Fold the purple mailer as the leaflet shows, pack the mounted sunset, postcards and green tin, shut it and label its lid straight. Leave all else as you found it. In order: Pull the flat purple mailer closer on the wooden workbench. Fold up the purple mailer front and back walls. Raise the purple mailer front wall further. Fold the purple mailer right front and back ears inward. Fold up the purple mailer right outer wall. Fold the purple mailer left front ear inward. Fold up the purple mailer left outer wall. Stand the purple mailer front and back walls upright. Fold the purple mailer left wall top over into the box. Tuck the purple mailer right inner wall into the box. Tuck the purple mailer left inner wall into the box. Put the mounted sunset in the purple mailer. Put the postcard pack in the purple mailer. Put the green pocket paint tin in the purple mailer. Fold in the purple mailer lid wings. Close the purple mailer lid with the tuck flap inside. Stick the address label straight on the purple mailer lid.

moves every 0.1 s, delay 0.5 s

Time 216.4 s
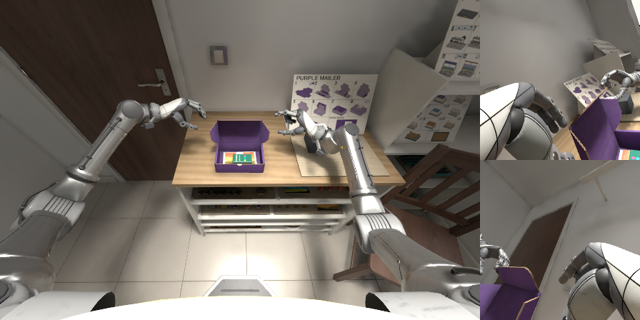C550 R543614398414538535473409532042t512511634i516590636m506547580r489544571e597623288 L461608394564576513444558441038t514476634i525423635m507422635r489422631e385605293 E500550

R489499498500501500500 L506508504508499487500t499507500i500493500m500494500r500493500
R495499498 Lt499507500i500493500m500493500r500493500
L501500499i500495500
Lr500498500
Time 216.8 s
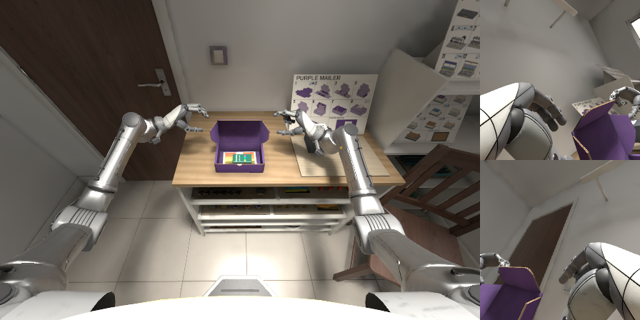C550 R542614397415538536473409533042t512511634i516590636m506547580r489544571e597624287 L464612397580555524461578451046t514480634i525418635m507418635r489418631e396618290 E500550

hold
hold
hold
R501499499 L501499499
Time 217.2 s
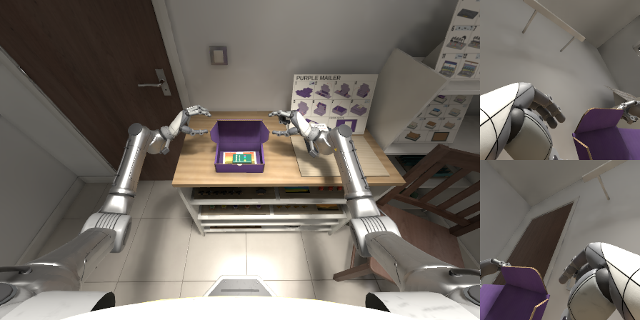C550 R537614397415538536474410533042t512511634i516590636m506547580r489544571e595625286 L466614399588537530477588459060t512487634i525411635m507411635r489410631e409624290 E500550

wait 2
R500499499 L500498499
hold
R498499499t500499500 L501499499
R491499498497501500500t500501500i500497500 L509499497497499500500
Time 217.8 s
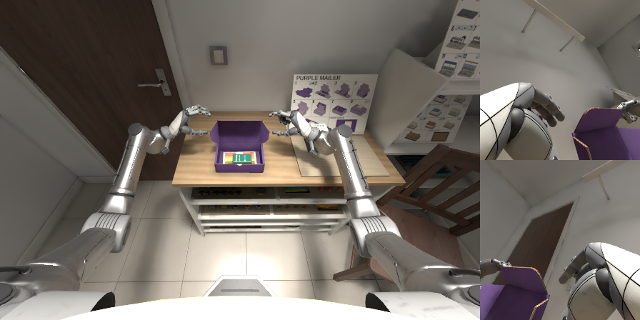C550 R537614397415538536473409533042t512511634i516590636m506547580r489544571e595625286 L466615399588537530476588459063t512488634i525410635m507409635r489409631e409624290 E500550

R482499496494502499500t500508499i500490499m501500498r500500498e504499498 L517500496494498501500t500499500i500501500m500501500r500501500
R479500495493502498500t500501500i500499500m501500500r500500501 L520500494493498502500t500495500i500503500
R480501494494501498500t500504500i500494500r500500501 L520500494494499502500t500499500i500501500
R481501494497501498500t500499500i500503500 L518501494496499501500t500497500i500501500m500501500r500503500
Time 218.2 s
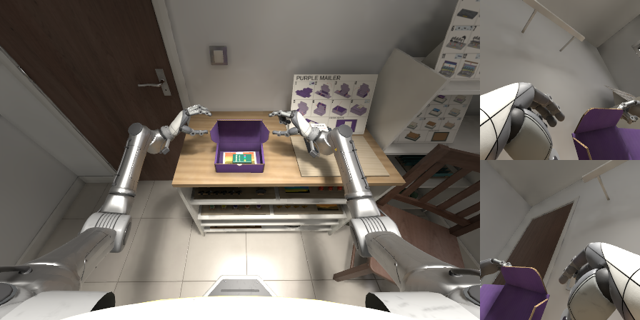C550 R537614397415538536474409533042t512511634i516590636m506547580r489544571e595625286 L467614399588537530476588459063t512488634i525410635m507409635r489409631e409624290 E500550

R484502493500500498500t500499500i500501500 L515502493499500501500t501487498i500507499m500505499r500503500
R490505487505498499500i500502500 L509505487505502501500t502474495i499514498m500508498
R496508482510496500500t500501500i500501500 L504507481510504500500t502470493i499517497m500510498
R500509480513496501500t500504500i500495500 L501509480512504499500t498509501i500498501m500499501r500501500
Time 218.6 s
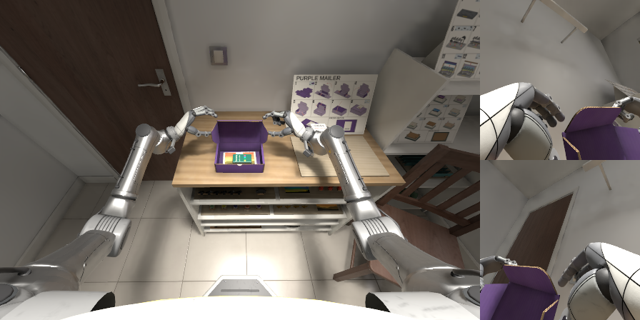C550 R530615396417543535473413541036t513514634i516585635m507547579r489544571e596625285 L473615398586542528475584451060t512487634i525411635m507410635r489410631e408625288 E500550

R500511481513496501500t501512499i501488499m500500498r500500497 L500512481512504499500t496522503i500494501
R500513482511495501500t501520497i502481497m500500496 L500514482512505499500t495528503i500492501m500495502
R500513484510495501500t501515498i502484498r500500497 L500513484510505498500t497517500e508505497
R500509490506497501500t499503500i500491499m500500497r500500497 L500508490506503499500i500499500m499500500
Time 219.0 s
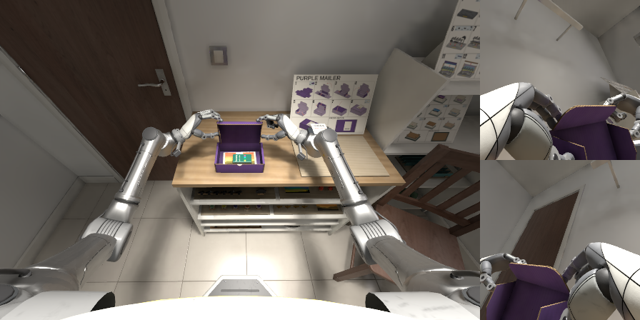C550 R525617392417544535470413538037t512513634i516586635m507547580r489544572e596627283 L478617394586542528473585454038t515471632i525417635m507416634r489413631e409627286 E500550

Rt498493501i499498500m500500497r500500497 Lt500499500i500501500r500501500
Rt498492501i499499500m500500497r500500497 Lt502477499i500509499m500505499r499500500
Rt498493501i500499500m500500497r500501497 L501499500t504460493i499518497m500510497r500504500
Rt499495501i500499500 Lt505450485i498525494m500515496
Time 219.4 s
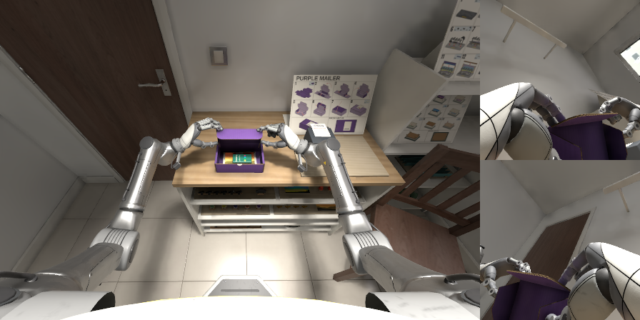C550 R525621384414536537469407519022t515526633i517581635m507547577r489544569e590632278 L479622386589536530472592472060t512489634i525413635m507412636r489413631e414632282 E500550

Rt499496500i499500500m499500500r500501500 Lt502471491i498518497m500510498
Rt500503500i500497500m500500502r500500502 Lt499490498i499517497m500511499r500503500
Rt500503500i500496500m500500503 Lt495507505i499514498m500510500r500506500
Rm500500503r500499503 Lt494514506i499510499m500507500r500509500
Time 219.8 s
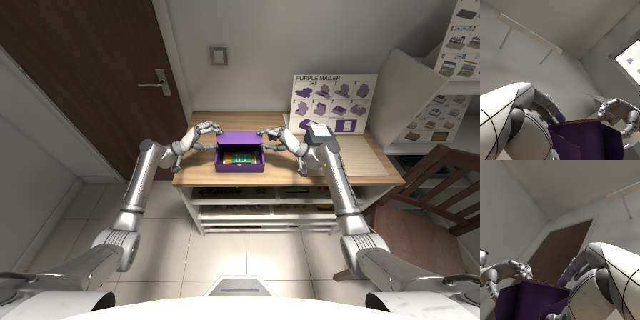C550 R525622382414534537469406515027t514522633i517582635m507547573r489544565e588633277 L478623385589534529473593475053t513483634i525415635m506413635r488414631e414632281 E500550

Rt500502500i500498500 Lt494516505i499505499m501504499r500508500
Rm500500502 Lt495513503i499503499m501502499
Rt500501500r500500501 Lt496508502i499502500m501500500
Rm500500502r500500501 Lt497506501i499502500
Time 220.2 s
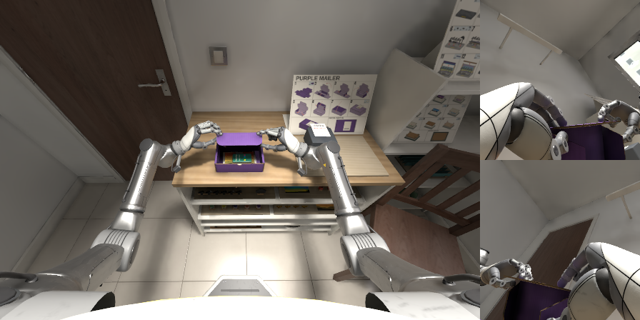C550 R525623383414534537469406516030t513518634i517581636m507547573r489545565e588633278 L479622385590534529473593476011t519450626i525424635m506422634r489418631e414632281 E500550

Rr500500502 Lt498505501i499502500m500501500
hold
Li499502500
Lt499502500
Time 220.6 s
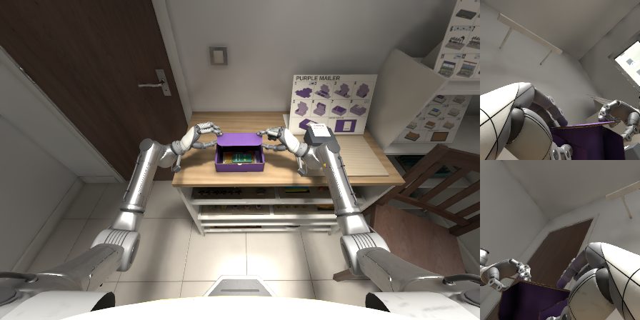C550 R525623383414534537469406516029t513519634i517580636m507547576r489544568e588633278 L479622385589534529473593476028t516467633i526423635m507423635r489427631e414632281 E500550

Rm500500501
hold
Lt500502500
hold
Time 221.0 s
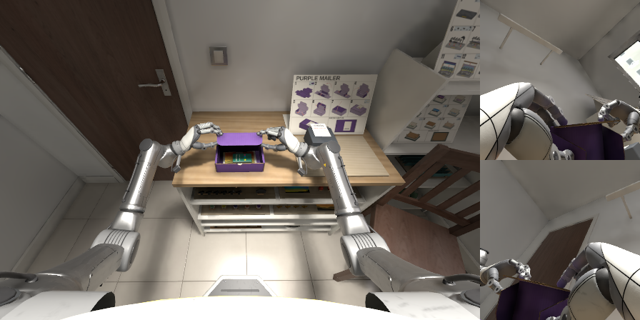C550 R525623383414534537469406516029t513519634i517581636m507547578r489544569e588633278 L478622385589534529473593476035t515473634i526421636m506421636r489427631e414632281 E500550

R499506496504498500500 L500507496504502500500
R499514490511494500500 L499515489511504501500i499502499
R500519488514492498500i500499500 L498520486513505502500t500501500i499502499m500501499r500499500
R500520489513493496500m500500501r500500501 L497520488512506504500r500497500
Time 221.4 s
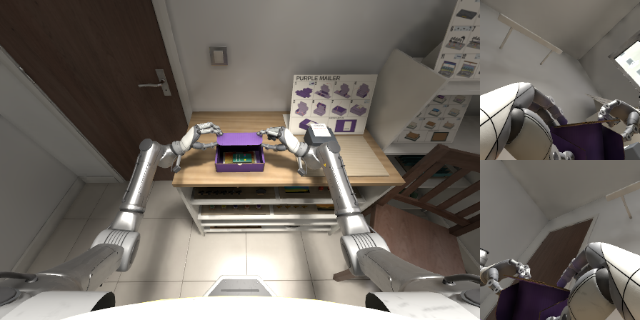C550 R525623383414534537469406516029t513519634i517581636m507547579r489544570e588633278 L478622385589534529473593476037t515474634i526420636m506421636r489427631e414632281 E500550

R500514491506495492500t500499500i500501500 L498515491507505508500t499504501i499499500m500498500r500491500
R500506492498498487500t500501500i499500500m500500501r500500502 L499507493500502513500t500502500i499501500m500499500r500493500
R500501493493501484500t500501500e526493496 L500502494496499516500t499504500i499499500m500497500r500493500
R499499494491502484500 L500500495494498517500t500502500i499502500m501500500r500498500
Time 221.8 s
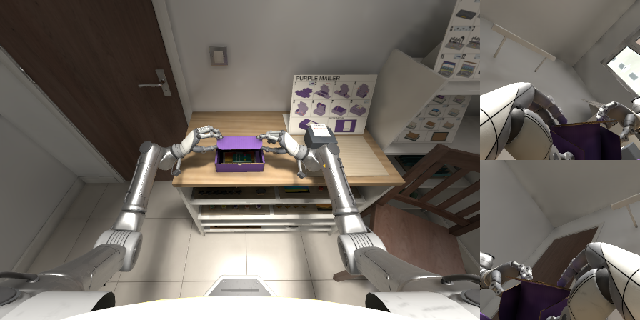C550 R525626380412531536469405504029t513519634i517582636m507547579r489544570e586634278 L478626382590531529471595487040t514476634i526419636m506420636r489427631e416633281 E500550

R499498496490503485500t500502500i500498500 L501500497493498517500i499501500
R499498498490504485500i500498499 L501499498493497516500i499501500m500499500
R499498498491504485500t500503499i500496499 L501499498493497516500t500495500i499502500m500501500r500504500
R499498497491503485500t500501500i500499500 L501499497493497516500t501491499i500505499m500502499r500505500
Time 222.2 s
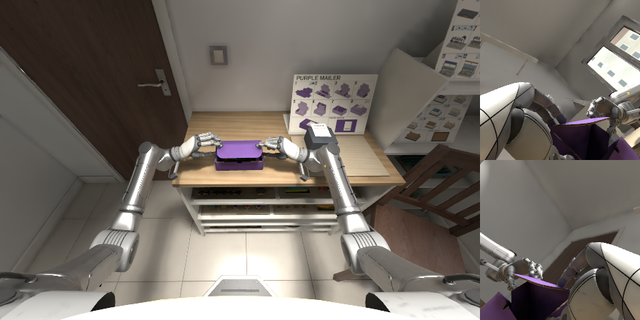C550 R525632376415542532455411498031t513518634i516583636m507547580r489544571e589633278 L477632378587542527458590495045t514479634i526418636m506418635r489420631e414632280 E500550

R499499497491503485500t500501500i500499500 L501500497493497516500t501492499
R499500497490504485500t500507499i501492499m500500499r500500498 L501501498493497515500t500495499e484484511
R499505497492504487500t501509499i501491499m500500497r500500497 L500506498494497513500t499498500i499503500
R499512498494502491500t500506499i500493499m500500497r500500497 L500513498496498510500t499500500
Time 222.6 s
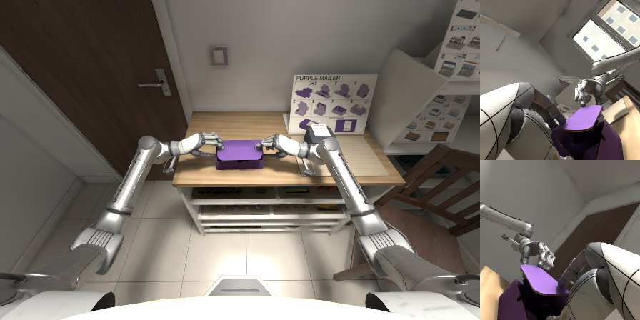C550 R525633375429565528436425513028t514520634i516582635m507547580r489544572e600628277 L477633377572565524437576484048t513481634i525417636m507417635r489418631e404629280 E500550

R499513498496501495500t499496501i499502501m500500502r500499501 L500512498498499506500t499500500
Rt499494501i499504501m500500502 L500505499499499502500t499505501m500502501r500498500
Ri499505501m500500502r500500502
R500500499m500500501
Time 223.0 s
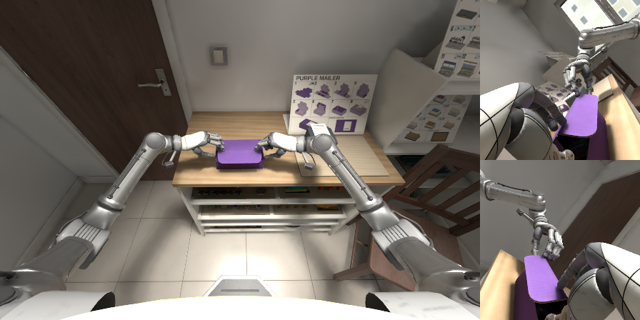C550 R525634374447582520422443526022t514525634i517578635m507547579r489544571e608622281 L476634376554582519422557474037t515473633i525420635m507419635r489423631e396622283 E500550

Ri500503500
R500499499 Lm499502500
R500499498 L501500497 B501500500
R500499495 L500500494 B504500500
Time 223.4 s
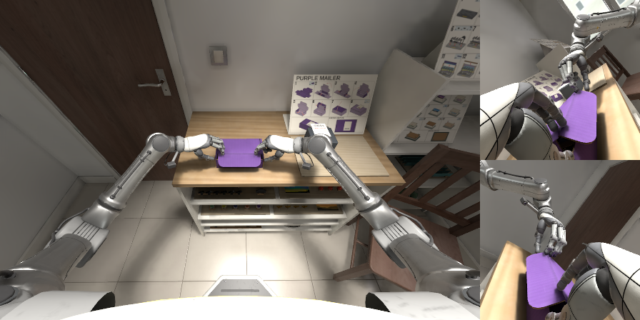C550 R525638373453587517419450530022t514524634i516577636m507547579r489543571e608621282 L476638375548586517419550471038t514475634i524422635m507420635r489422631e395621284 E500550

R500499492i500499500 L500500492m500502500 B506500500
R500500491i500498500 L500500491 B508500500
R499500489 L500500489m501503499 B511500500
R499499487 L500500487 B512500500
R500500486 L500500486 B513500500
